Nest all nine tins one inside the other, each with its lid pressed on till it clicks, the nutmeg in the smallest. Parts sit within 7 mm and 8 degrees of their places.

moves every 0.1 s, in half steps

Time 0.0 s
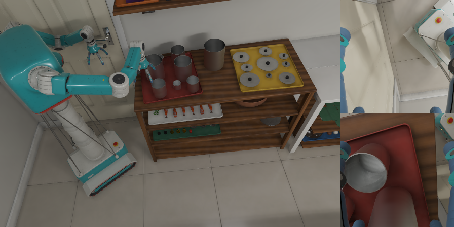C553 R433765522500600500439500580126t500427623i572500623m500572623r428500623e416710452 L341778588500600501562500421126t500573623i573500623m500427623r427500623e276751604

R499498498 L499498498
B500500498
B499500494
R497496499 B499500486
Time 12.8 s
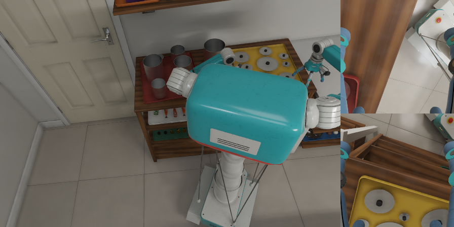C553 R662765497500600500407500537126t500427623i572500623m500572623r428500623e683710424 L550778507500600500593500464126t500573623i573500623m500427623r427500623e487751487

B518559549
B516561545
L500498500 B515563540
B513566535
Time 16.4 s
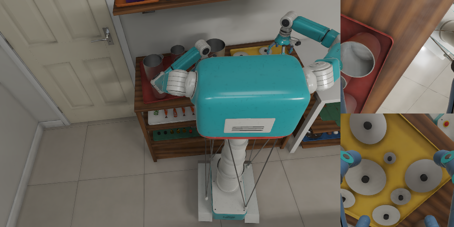C553 R635755539500600499400500507107t500440623i560500623m500560623r440500623e680706483 L520771519500600500598501480126t500590614i591500613m500409613r409500613e462744484

R510410442t500505500i489500500m500489500r511500500 L465438486500538500500t500503496i503500497m500497497r497500497e442438523
R511410444t500505500i488500500m500488500r512500500 L465438486500538500500t500495503i515500486m500485486r485500486e440428522
R509410445t500506500i489500500m500489500r511500500 L463436487500538500500t500492506e441420519
R508410443t500507500i489500500m500488500r511500500e529434473 L463436487500538500500t500492506e442416514
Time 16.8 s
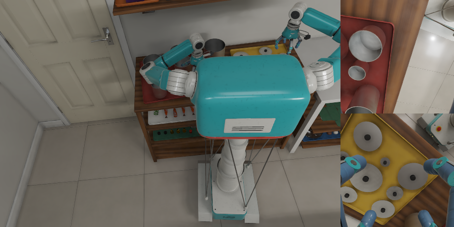C553 R637734525500600500400500507085t500448623i546500623m500546623r454500623e687696478 L511757516500600501587501450126t500588614i601500603m500399603r399500603e449729489

R508412443t500508500i488500500m500488500r512500500e528426469 L463438487499536498500t500486509e448414507
R510412442500500500500t500509500i488500500m500488500r512500500e522424467 L463438487497536499500t500486508e447408501
R509410445t500509500i488500500m500488500r512500500e520436466 L463438487498538501500t500487506e451410494
R509410445t500510500i488500500m500488500r512500500e514436465 L463436487500538500500t500490503e456410487
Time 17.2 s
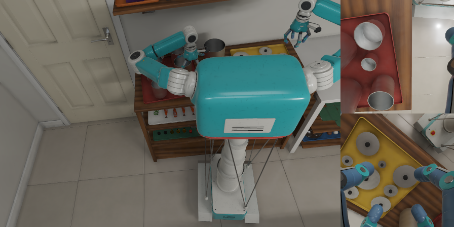C553 R639715513500600500400500507061t500458623i533500623m500532623r467500623e693680470 L503743513500600500569500428126t500572623i602500602m500398602r398500602e438710490

R509412445t500512500i494500500m500494500r506500500e512436464 L465436486500538500500t500493501e458412482
R508412443t500512500i494500500m500494500r506500500e509442463 L463436487500536500500t500496500e467428476
R508410443t500512500e506444462 L463438487500536500500t500499500e469440472
R509412445499500498500t500509497i484500494m500484494r516500494e504450463 L463438487500538500500t500502500e471438467
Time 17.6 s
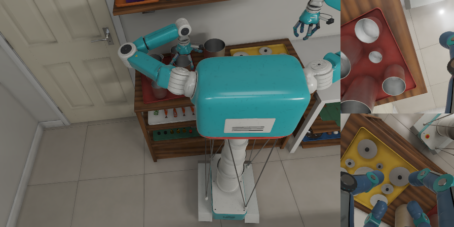C553 R640696501500600500400500507040t500472623i526500623m500525623r474500623e695667462 L495730510500600501546501411126t500567623i602500602m500398602r398500602e430693485

R509412445t500503500i498500500m500499500r502500500e501452464 L464438488500538500500e474446468
R508414447t500501500e501456464 L465438488500538500500
R507428455i506500502r494500502 L465438486500538500500t500507498i497500503m500503503r503500503
R506448466 L463438487498536501500t500493502i486500513m500514513r514500513
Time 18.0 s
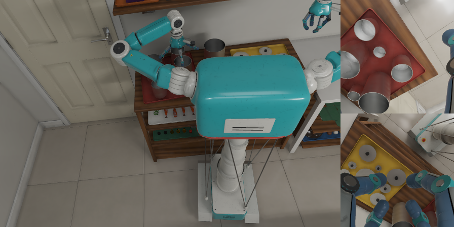C553 R642679491500600500400500507036t500474623i524500623m500524623r476500623e695658455 L487717507500600501519501402126t500572623i600500604m500400604r400500604e425683478

R503470483 L464438488498536501500t500503500i495500505m500505505r505500505e481454460
L464438488500538500500t500497500i495500503m500505503r505500503e485452458
L463436487500538500500t500500499i499500499m500501499r501500499
L463438487500538500500i500500499m500500499r500500499
